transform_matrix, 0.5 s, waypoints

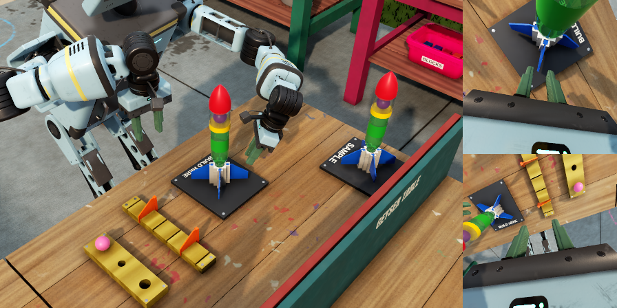R 461 -271 322, 0 0 -100, -23 -97 0, 44. L 567 4 108, -30 -27 -91, -65 76 -1, 24. Base. Camera 1185 -928 1105, -44 60 -66, 80 61 2
right matrix: 0.973 -0.232 -0.003 0.461 -0.232 -0.973 -0.001 -0.271 -0.003 0.002 -1.000 0.322; gripper: 0.044
left matrix: -0.701 -0.646 -0.303 0.567 -0.587 0.764 -0.269 0.004 0.405 -0.010 -0.914 0.108; gripper: 0.024
base: 0.000 0.000 0.000

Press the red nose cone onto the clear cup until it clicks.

right matrix: 0.973 -0.232 -0.004 0.461 -0.232 -0.973 0.000 -0.271 -0.003 0.001 -1.000 0.322
left matrix: -0.701 -0.645 -0.305 0.604 -0.587 0.764 -0.268 0.035 0.406 -0.009 -0.914 0.146
